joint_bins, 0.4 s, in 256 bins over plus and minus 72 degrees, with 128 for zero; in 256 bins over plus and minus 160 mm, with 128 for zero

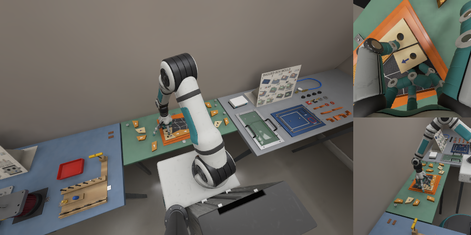R joints -12 43 112 5 40 8, 460 102 37, -26 -1 -97, 97 1 -26, 52, tips 0 -53 147, 111 -36 130, 14 20 147, -15 20 147, 20 7 93. Torso joints 753. Base. Camera 11 166 867, 53 -17 -83, -30 -95 0

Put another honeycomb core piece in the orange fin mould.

137 121 132 125 129 123 86 128 128 128 128 128 128 128 128 128 128 128 128 128 128 128 128 128 128 128
